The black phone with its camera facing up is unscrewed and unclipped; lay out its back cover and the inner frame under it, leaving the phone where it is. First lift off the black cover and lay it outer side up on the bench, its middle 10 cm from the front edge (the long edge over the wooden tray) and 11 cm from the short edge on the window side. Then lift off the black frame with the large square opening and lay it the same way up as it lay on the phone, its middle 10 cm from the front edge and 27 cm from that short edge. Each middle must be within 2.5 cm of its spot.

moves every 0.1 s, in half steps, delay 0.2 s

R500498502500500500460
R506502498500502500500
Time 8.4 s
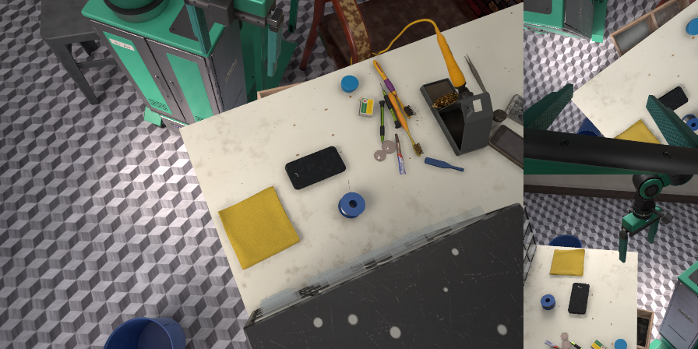C571 R488633356500600500592500461128e429516429

R512506492500508500500
R522512482500514500500
R535520471500522500500
R549532459500526500500
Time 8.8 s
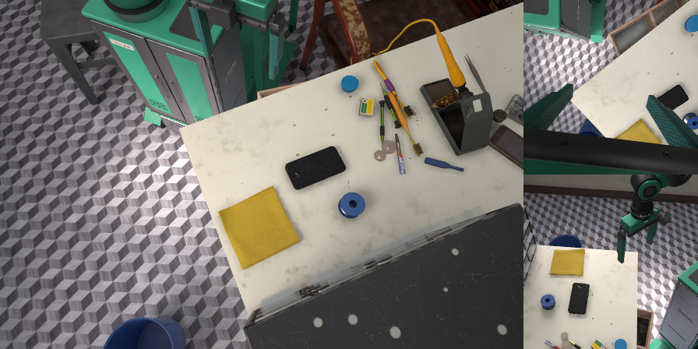C571 R489634355500600500590500457128e430516428

R561540447498528500500
R567544443498526500500
R567546441498526500500
R569550439498526498500
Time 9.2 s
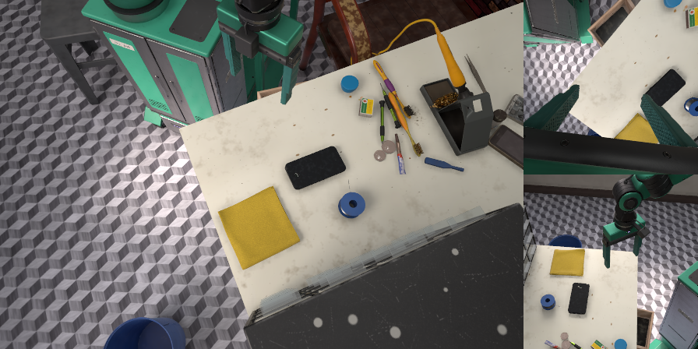C571 R500641345499600501581501441093e439520417

R571552439498528498500
R567552441498528498500
R565556443498526500500
R561558445498526500500
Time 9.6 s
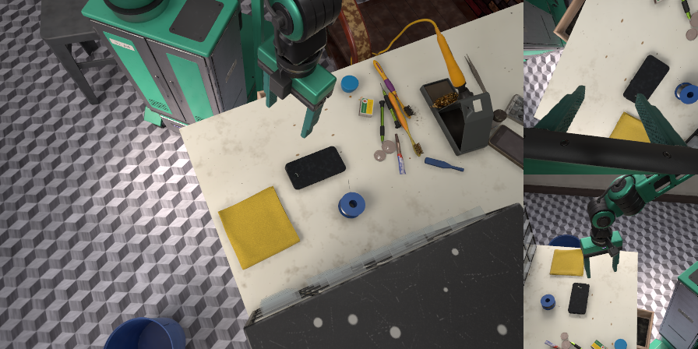C571 R514652332500600501567501426088e452530402

R557558451498526498500
R545552461498528498500
R532546475498528498500
R520536484498522500500
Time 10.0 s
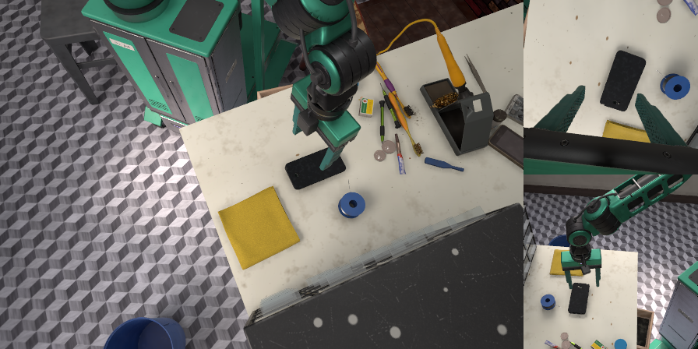C571 R526664321500600501552501414088e463543389

R510526492498516500500
R504514500498510500500
hold
hold
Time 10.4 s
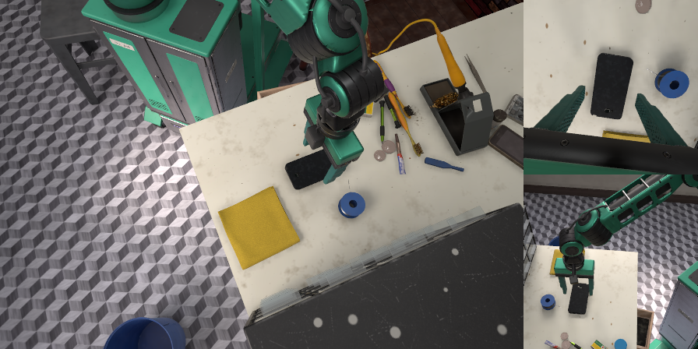C571 R529671317499600500538500408088e467550383

hold
hold
hold
hold
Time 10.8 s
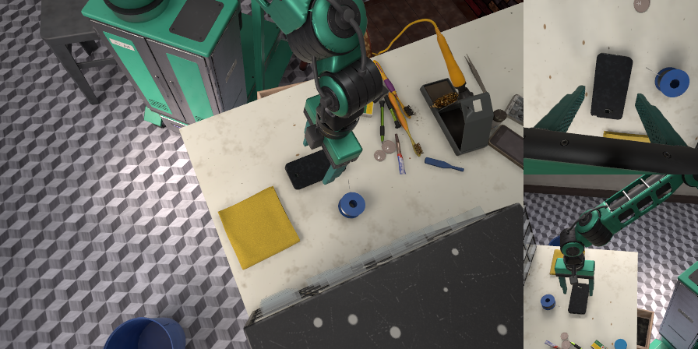C571 R529671317500600500537500407088e467550383

R500498504
hold
hold
R502500502
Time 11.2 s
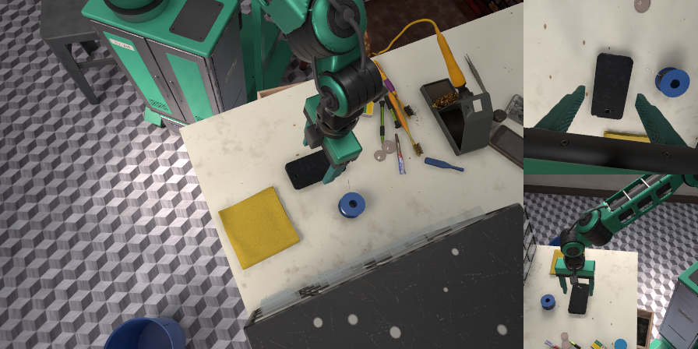C571 R529671318500600500537500407088e467550383

R502506502
R502514502
R502526502
R502534502
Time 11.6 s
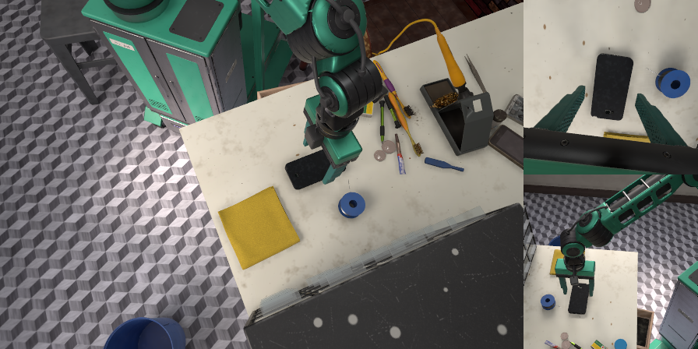C571 R529672318500600499537500407088e467550383

R500532500
R500524500
R502516502
R502510502e502516484
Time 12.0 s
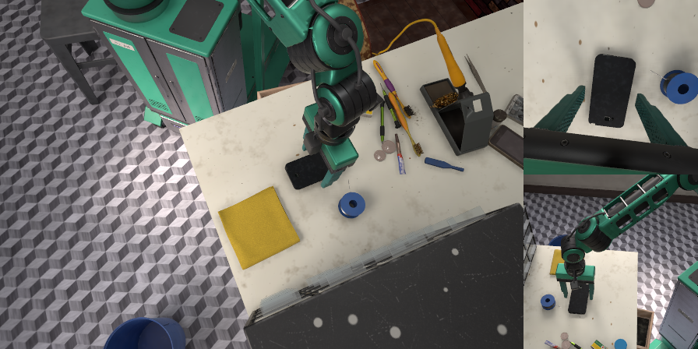C571 R529679317500600500537500407088e469553381

Re500514486
R500500502
hold
R500498502500500500477
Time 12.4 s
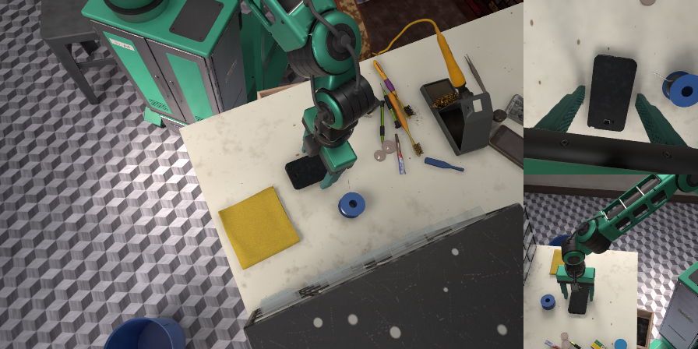C571 R530681317500600500537500407088e470554380

hold
hold
hold
hold
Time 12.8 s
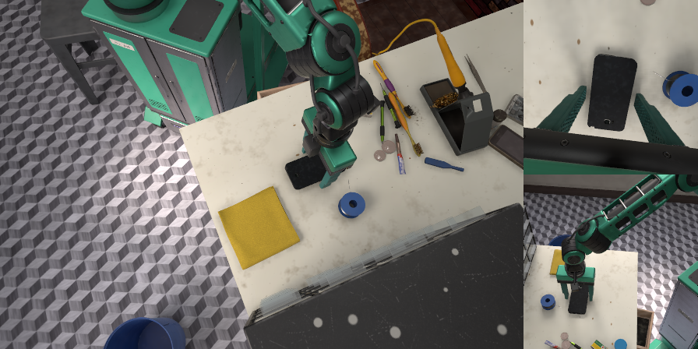C571 R529681317500600500537500407070e469553380

hold
R502492502
R500482502
R488470506
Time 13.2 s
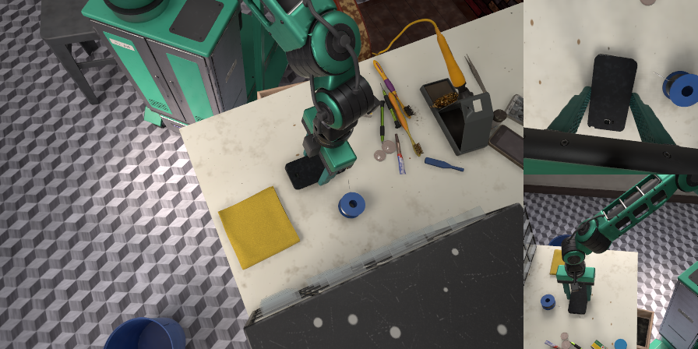C571 R529681317500600500537500407068e469553380

R470466511
R446468519
R424478523
R405486528
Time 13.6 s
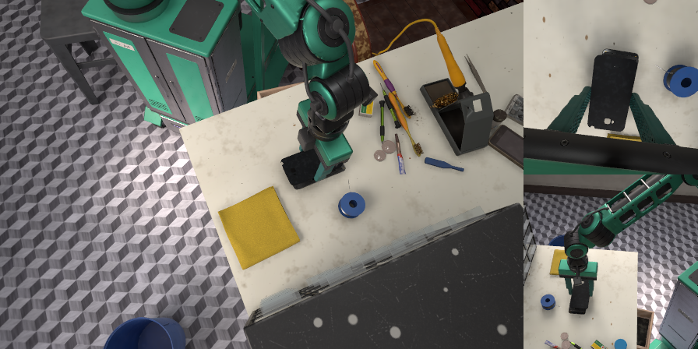C571 R525675319500600499537499407068e466550382

R399494532502500500500e444464511
R399500532
R405504530
R411510528
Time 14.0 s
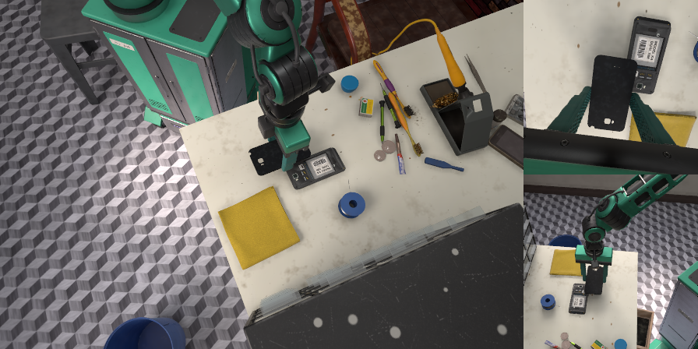C571 R508673324500600499537499407068e455539388

R420514525
R434520521
R450522517
R464526513
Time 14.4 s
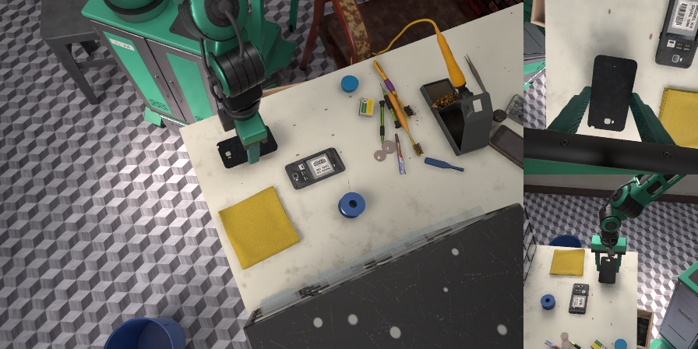C571 R488676330500600500537500407068e446533392

R478526508
R490522504
R498514502500500500520
R502506502
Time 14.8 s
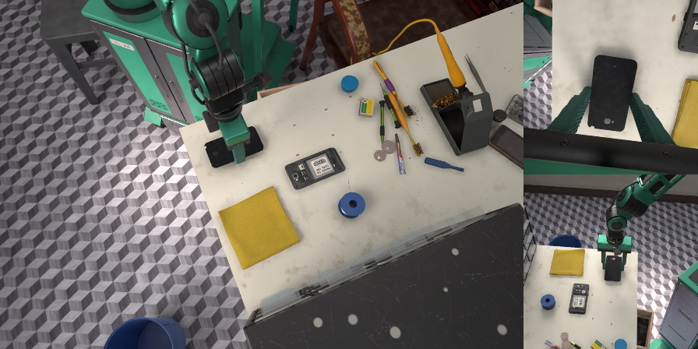C571 R481681332500600500537500407068e443533391

hold
hold
hold
hold
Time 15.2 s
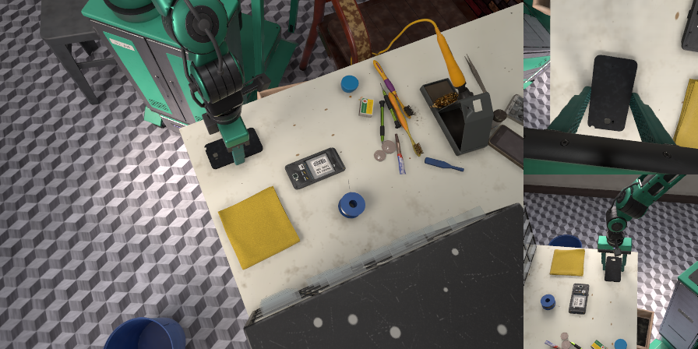C571 R481683332500600500537500407082e444533390

hold
hold
R500490502
R504478502
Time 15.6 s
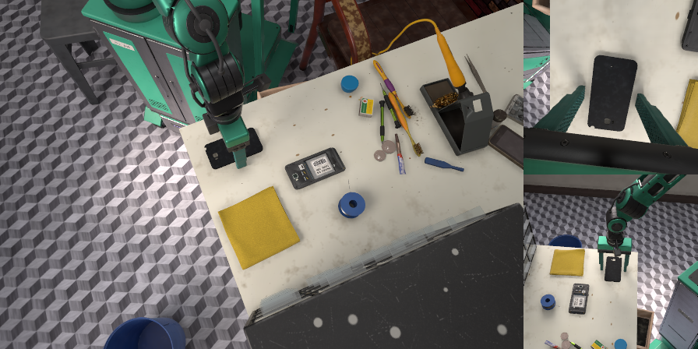C571 R481683332500600500537500407088e444533390

R516466498
R534458493
R558458483
R580464477
